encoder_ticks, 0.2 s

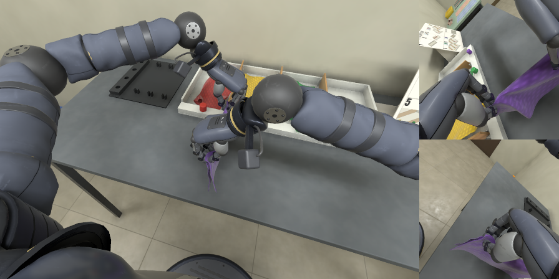R joints 77 15 -76 114 79 -69 4, 357 110 117, 2 -2 -100, -4 100 -2, 0, tips 15 44 121, 20 58 125, 5 59 125, -12 53 122, -27 55 110. L joints 87 45 -84 95 111 -63 -44, 531 115 123, 5 -1 -100, -4 100 -1, 0, tips 13 -33 124, 21 -46 124, 5 -47 125, -13 -47 122, -28 -49 109. Torso joints 593. Base. Head 20 52. Camera 121 26 511, 58 21 -79, 34 -94 0
2924,2218,1182,3343,2946,1266,2096,0,15,44,121,20,58,125,5,59,125,-12,53,122,-27,55,110,3039,2561,1091,3125,3316,1326,1548,0,13,-33,124,21,-46,124,5,-47,125,-13,-47,122,-28,-49,109,593,0,0,2048,2275,2640

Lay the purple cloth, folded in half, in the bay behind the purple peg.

2953,2218,1196,3342,2976,1260,2096,0,16,54,117,20,48,122,4,55,122,-12,54,122,-27,55,110,3069,2559,1089,3123,3330,1313,1561,0,17,-49,119,20,-36,120,5,-41,122,-13,-47,122,-28,-49,109,594,0,0,2048,2275,2640
